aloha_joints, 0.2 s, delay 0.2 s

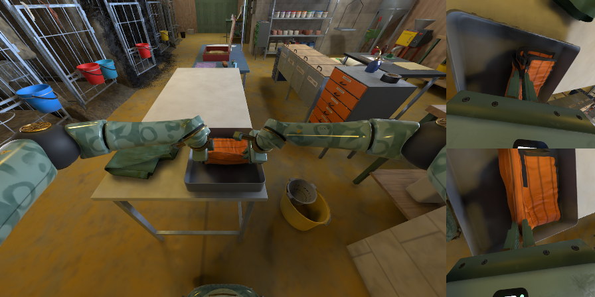R joints 93 33 -105 99 -134 60 -33, 562 -93 116, 42 25 -87, 90 1 43, 8. L joints 89 24 -97 94 -147 84 144, 566 72 120, 43 -4 -90, 90 2 43, 8. Torso joints 328. Base. Head 0 45. Camera 151 0 567, 71 0 -71, 0 -100 0
[1.556, 0.415, -1.695, 1.643, -2.569, 1.466, 2.512, 0.07, 1.631, 0.579, -1.829, 1.731, -2.337, 1.052, -0.572, 0.08, 0.328, 0.000, 0.000, 0.000, -0.002, 0.787]

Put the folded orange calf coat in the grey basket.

[1.512, 0.419, -1.707, 1.656, -2.579, 1.458, 2.532, 0.04, 1.605, 0.572, -1.863, 1.736, -2.341, 1.034, -0.538, 0.05, 0.329, 0.000, 0.000, 0.000, -0.002, 0.784]
